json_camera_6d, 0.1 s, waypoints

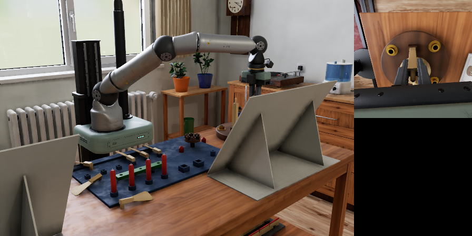R 320 -71 1365, 1 96 26, 69 18 -70, 15. Base. Camera 431, -1 -96 -26
{"arm": {"position": [0.320, -0.071, 1.365], "rotation": [0.721, -0.190, 0.666, 0.693, 0.182, -0.698], "gripper": 0.015}, "base": [0.000, 0.000, 0.000]}

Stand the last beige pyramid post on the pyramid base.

{"arm": {"position": [0.320, -0.067, 1.366], "rotation": [0.718, -0.192, 0.668, 0.695, 0.188, -0.694], "gripper": 0.000}, "base": [0.000, 0.000, 0.000]}
